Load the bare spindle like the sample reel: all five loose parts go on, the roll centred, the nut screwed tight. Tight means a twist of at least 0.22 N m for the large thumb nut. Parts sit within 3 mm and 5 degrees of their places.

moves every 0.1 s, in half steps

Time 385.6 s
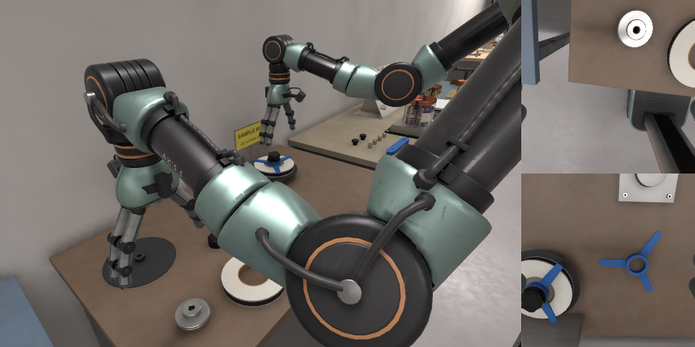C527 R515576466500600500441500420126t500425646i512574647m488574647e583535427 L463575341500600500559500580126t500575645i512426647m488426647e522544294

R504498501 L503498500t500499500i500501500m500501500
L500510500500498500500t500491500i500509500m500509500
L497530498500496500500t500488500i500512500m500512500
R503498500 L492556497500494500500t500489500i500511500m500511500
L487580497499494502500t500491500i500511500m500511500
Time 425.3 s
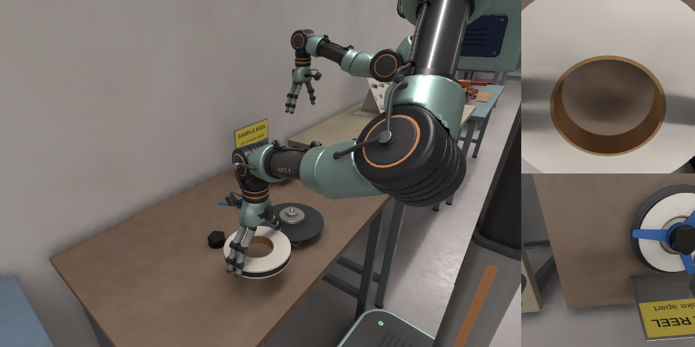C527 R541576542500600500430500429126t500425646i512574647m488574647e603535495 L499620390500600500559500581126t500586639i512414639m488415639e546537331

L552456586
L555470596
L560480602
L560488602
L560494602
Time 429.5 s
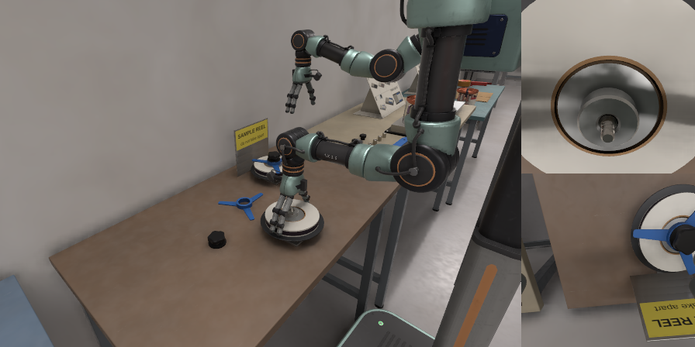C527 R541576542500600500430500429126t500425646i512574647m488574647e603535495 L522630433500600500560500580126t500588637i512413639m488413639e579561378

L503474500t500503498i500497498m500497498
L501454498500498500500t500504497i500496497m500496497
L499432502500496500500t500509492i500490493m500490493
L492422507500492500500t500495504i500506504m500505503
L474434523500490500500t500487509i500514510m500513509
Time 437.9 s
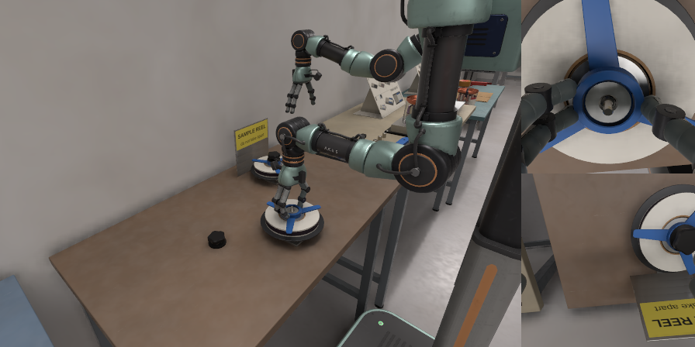C527 R541576542500600500430500429126t500425646i512574647m488574647e603535495 L522623434500600501577500563048t500534646i512468647m488469646e579561377

L501494498500498500500t500502500i500498500m500498500
L501478498500488500500t500503500i500497500m500497500
L497460498500480500500t500503500i500496500m500496500
L484448495500474500500t500507500i500492500m500492500
L466450491500474500500t500505500
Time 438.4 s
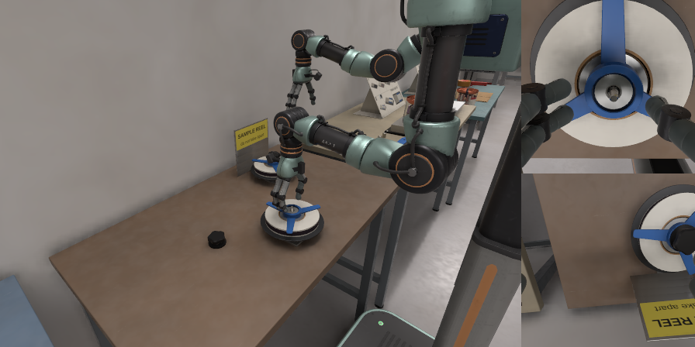C527 R542576542500600500430500429126t500425646i512574647m488574647e603535495 L520615433500600501567500574060t500540646i512462647m488463646e578561377

L441470484500474500500
L420494478500474500500i500498500m500497500
L407510473500472500500
L403518472500472500500
L404524473500474500500
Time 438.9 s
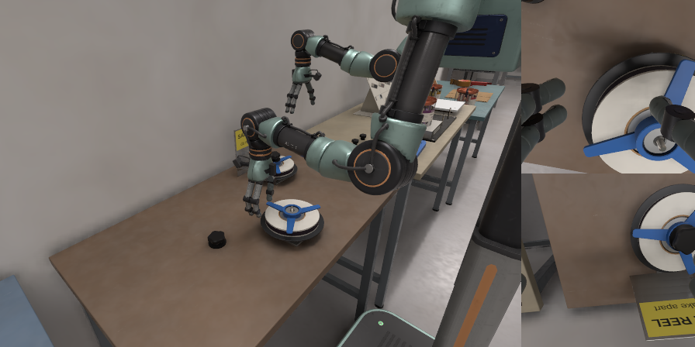C527 R541576542500600500430500429126t500425646i512574647m488574647e603535495 L498616427500600500548500588066t500542646i512459647m488459646e556559371

L404526473500474500500
L407530476500474500500
L409532477500474503500
L420530478500474503500
L429526480500472503500
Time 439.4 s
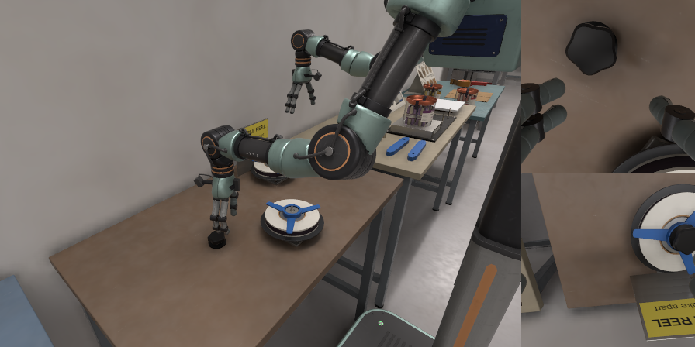C527 R541576542500600500430500429126t500425646i512574647m488574647e603535494 L475624421501600500526500597066t500542646i512459647m488459646e539553373

L448520485500474500500
L465512490500476500500
L484504495499484502500
hold
hold
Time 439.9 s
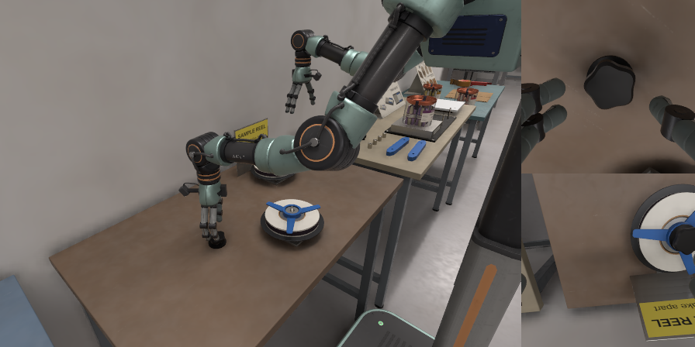C527 R541576542500600500430500429126t500425646i512574647m488574647e603535494 L468627419500600499511500599066t500542646i512459647m488459646e533551377

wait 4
L503498502
hold
hold
L503498500
hold
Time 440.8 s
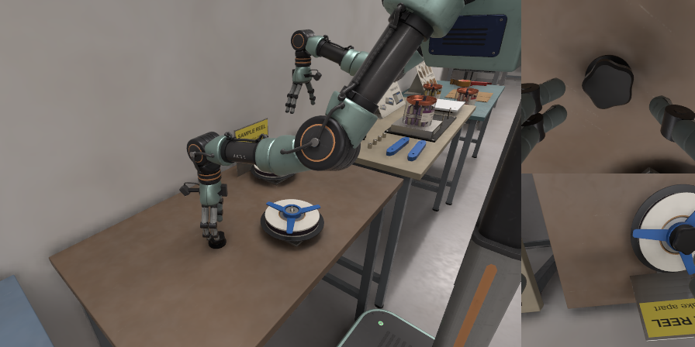C527 R541576542500600500430500429126t500425646i512574647m488574647e603535494 L468627420500600499512501599066t500542646i512459647m488459646e533551377

L503508500t500498500i500501500m500501500
L502526501502500501500t500493500i500505500m500505500
L502538501t500498500i500502500m500502500
L502536501502502501500t500492499i500507499m500507500
L503524500t500494500i500506500m500506500
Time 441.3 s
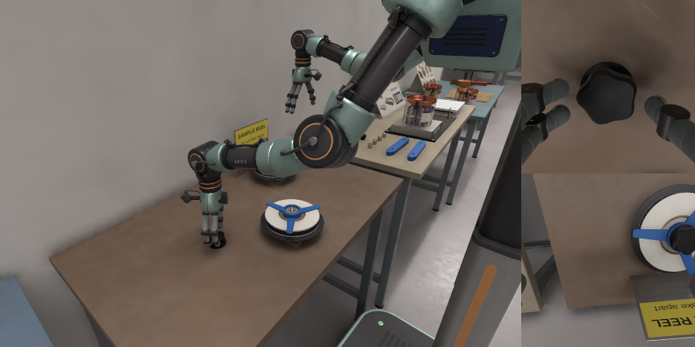C527 R541576542500600500430500429126t500425646i512574647m488574647e603535494 L467634420500600500512500599058t500537646i512462647m488462646e533551380

L503514500t500488500i500512500m500512500
Lt500490500i500512500m500512500
Lt500494498i500505499m500505499
Lt500487496i500510498m500508498
Lt500478492i500515496m500514496
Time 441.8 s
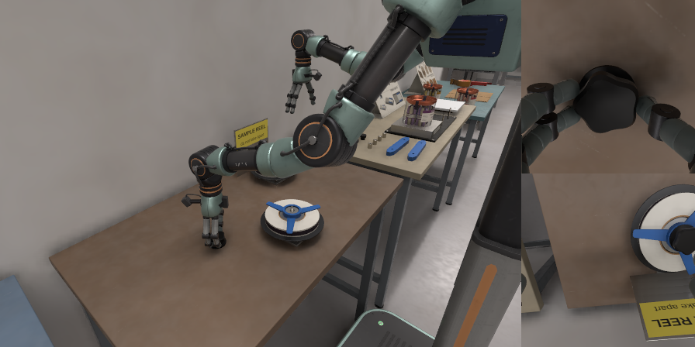C527 R541576542500600500430500429126t500425646i512574647m488574647e603535494 L467636420500600500512500599042t500529645i512470647m488471646e533551381

Li500516496
Lt500478493i500518495m500517496
hold
hold
L509474502500488500500
L518450504500478500500
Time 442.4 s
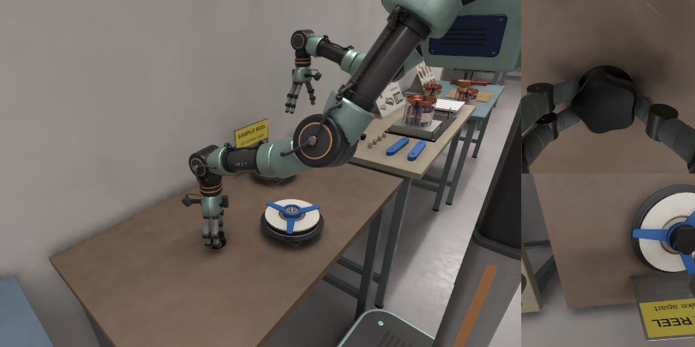C527 R541576542500600500430500429126t500425646i512574647m488574647e603535494 L468634420500600500510500600040t500528645i512470647m488471646e533551380

L544432509500472500500
L570430514500472500500
L591432520500472500500
L598442524498472499500
L604452526500472497500
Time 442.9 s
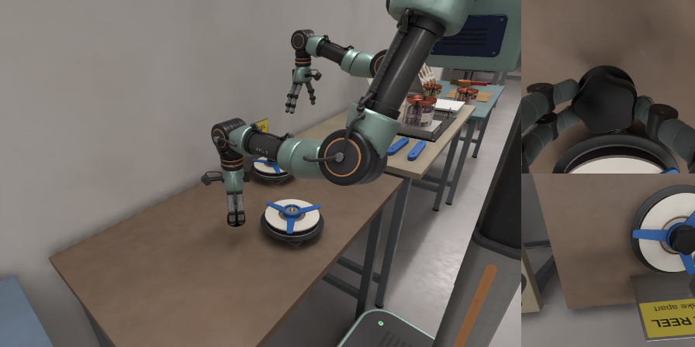C527 R541576542500600500430500429126t500425646i512574647m488574647e603535494 L485618424499600500485500599040t500528645i512470647m488471646e545555371

L609460527500472497500
L610470528501472498500
L610480528500472500500
L603490524498474499500
L591498520498474499500
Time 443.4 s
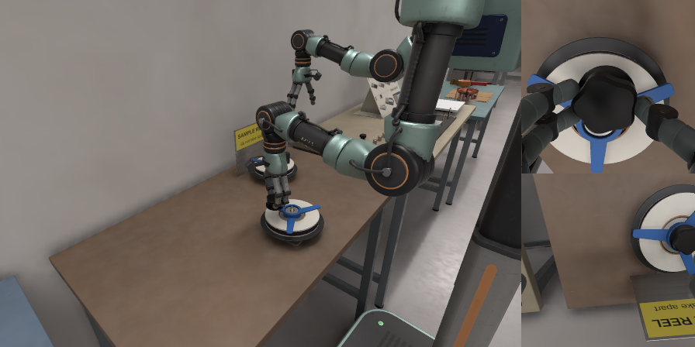C527 R541576542500600500430500429126t500425646i512574647m488574647e603535495 L512611431500600500461499592040t500528645i512470647m488471646e568561374

L569504516498472499500
L547510511500474500500
L523508506500484500500
hold
hold
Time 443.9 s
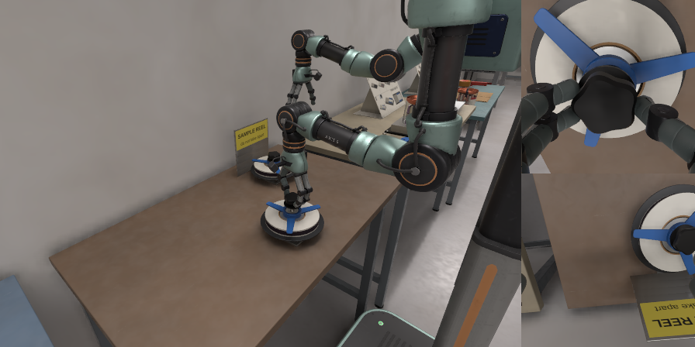C527 R542576543500600500430500429126t500425646i512574647m488574647e603535495 L523613434500600500446500584040t500528645i512470647m488471646e580561378

L501498498501500498500
hold
L500500500
L499504502t500480494
L500506503
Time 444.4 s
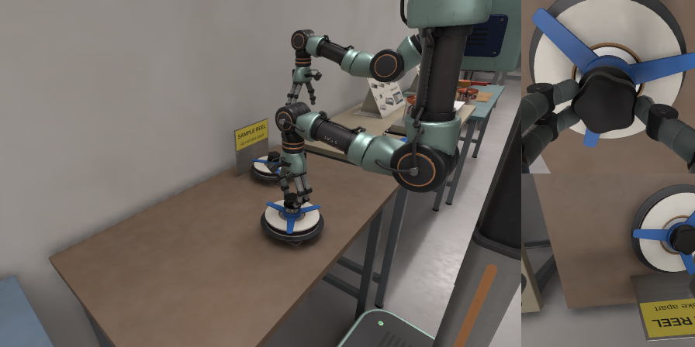C527 R542576542500600500430500429126t500425646i512574647m488574647e603535495 L522614434500600500446500584040t500528645i512470646m488471646e579561378

L502508501
L502510501
L501510498
L501510498
L503498500
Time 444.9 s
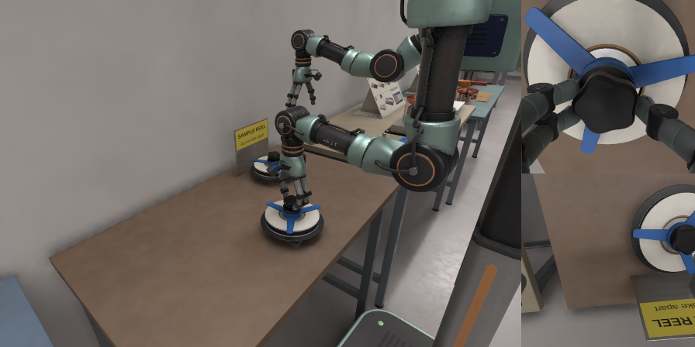C527 R542576542500600500430500429126t500425646i512574647m488574647e603535495 L522616434500600500446500584040t500528645i512470646m488471646e579561378

Lt500481494i500517496m500515496
hold
L501498498
hold
hold
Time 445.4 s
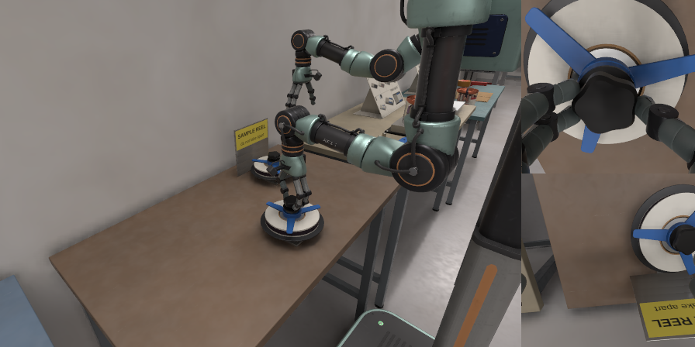C527 R541576542500600500430500429126t500425646i512574647m488574647e603535495 L522616434501600500446500584040t500528645i512470646m488471646e579561378

hold
Lt500479493i500518495m500516495
L503500500
L503502500
L503504500
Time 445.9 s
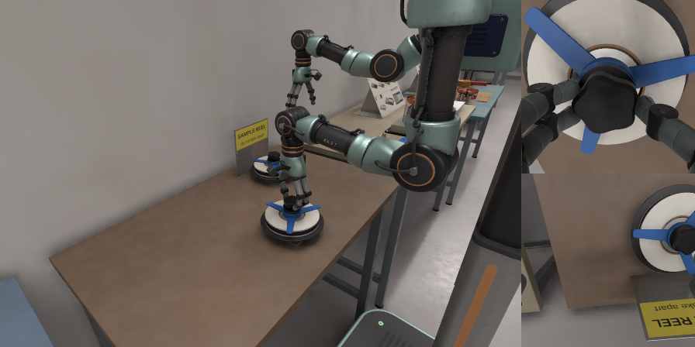C527 R541576542500600500430500429126t500425646i512574647m488574647e603535495 L522616434500600500446500584040t500528645i512470646m488471646e579561378

L501504498
hold
L500502500
L502502501
hold
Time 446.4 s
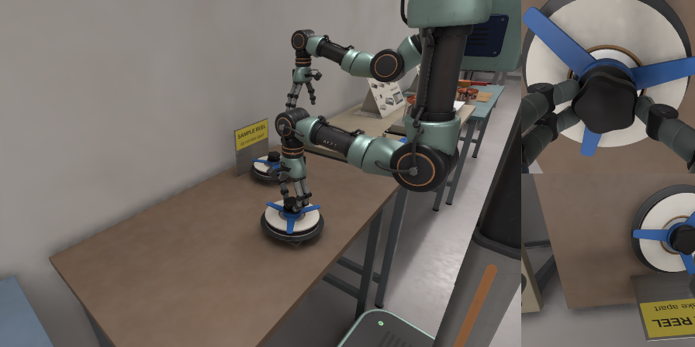C527 R542576542500600500430500429126t500425646i512574647m488574647e603535495 L522617434500600500446500584040t500528645i512470646m488471646e579561378

L503504500
L500502500
L502500501
L504498501
L503498500
L501496498
L503496500
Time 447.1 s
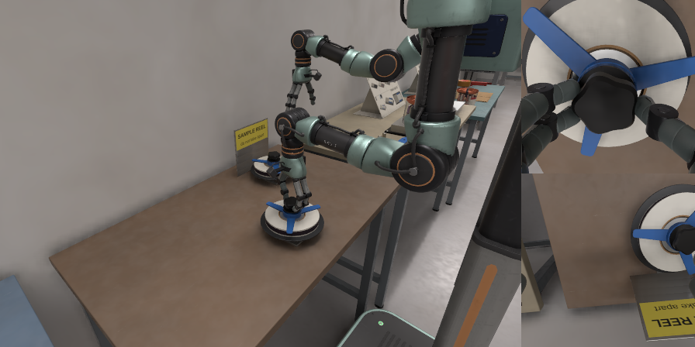C527 R541576543500600500430500429126t500425646i512574647m488574647e603535495 L522617434501600500446500584040t500528645i512470646m488471646e579561378

L502498501
L502500501
L503502500
L503504500
hold
L501502498
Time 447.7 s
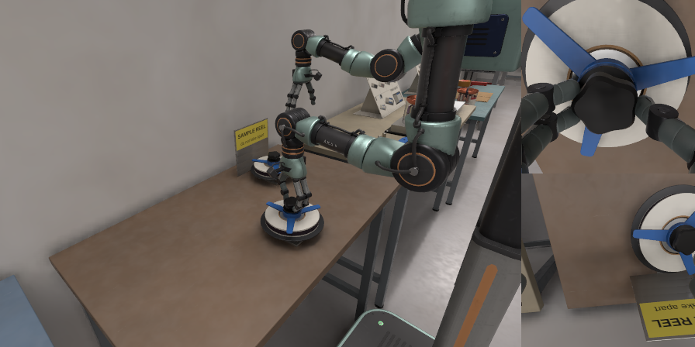C527 R542576542500600500430500429126t500425646i512574647m488574647e603535495 L522617434500600500446500584040t500528645i512470646m488471646e579561378

L500500500
L499500502
L500498500
L502496501
hold
L502498501
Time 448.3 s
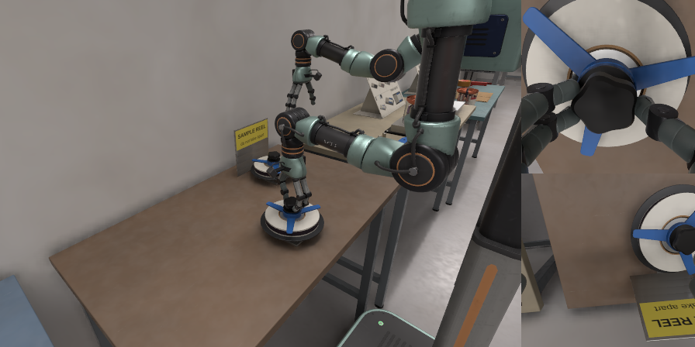C527 R541576542500600500430500429126t500425646i512574647m488574647e603535495 L522617434501600500446500584040t500528645i512470646m488471646e579561378

L502500501
L502502501
L501504498
L502504501
L503502502
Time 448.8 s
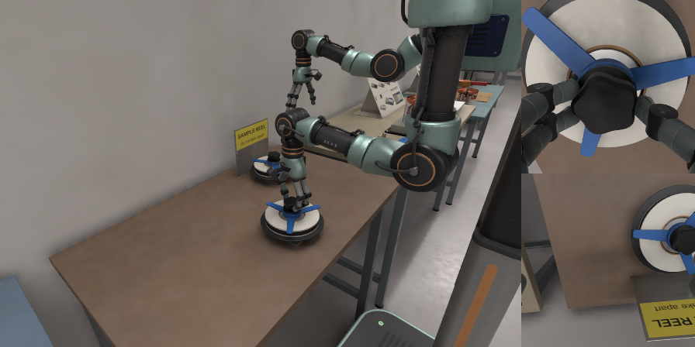C527 R542576542500600500430500429126t500425646i512574647m488574647e603535495 L522617434500600500446500584040t500528645i512470646m488471646e579561378

L503500502
L503500500
L504500498
hold
L504502498
L503504500
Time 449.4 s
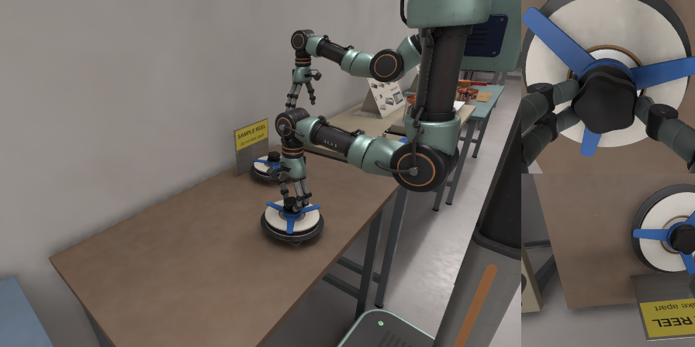C527 R541576543500600500430500429126t500425646i512574647m488574647e603535495 L522617434500600500446500584040t500528645i512470646m488471646e579561378

L504502498
L507500498
hold
L504500498
L504502498
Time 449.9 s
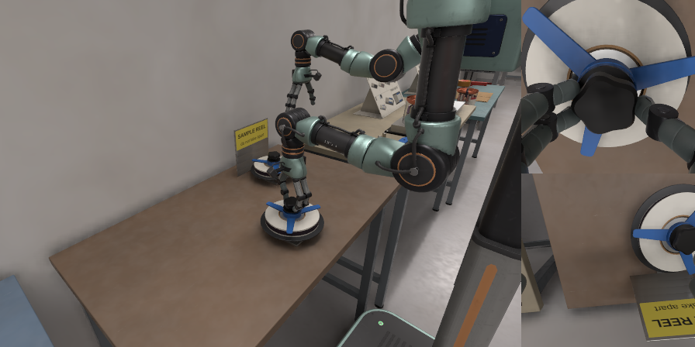C527 R541576543500600500430500429126t500425646i512574647m488574647e603535495 L522617434500600500446500584040t500528645i512470646m488471646e579561378

hold
L504504498
L505502497
L505500497
L502500497
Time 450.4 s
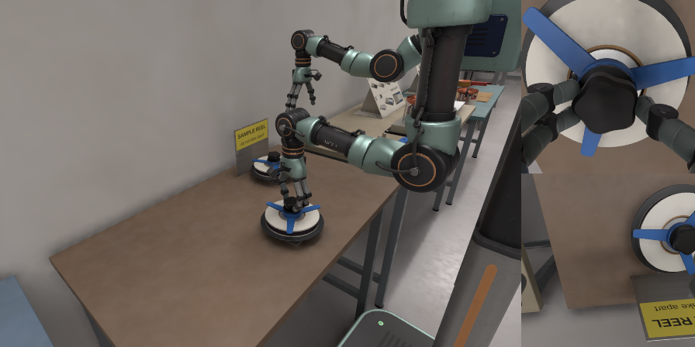C527 R541576542500600500430500429126t500425646i512574647m488574647e603535495 L522617434500600500446500584040t500528645i512471646m488471646e579561378

L502502497
hold
L502504497
hold
L504502495
L502500494
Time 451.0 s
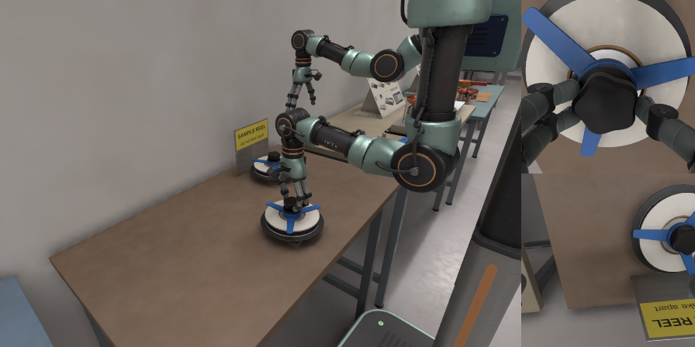C527 R542576542500600500430500429126t500425646i512574647m488574647e603535495 L522617434500600501446500584040t500528645i512471646m488471646e579561378

L501500496
L501502496
hold
L501504496
hold
L499502494
L498500496
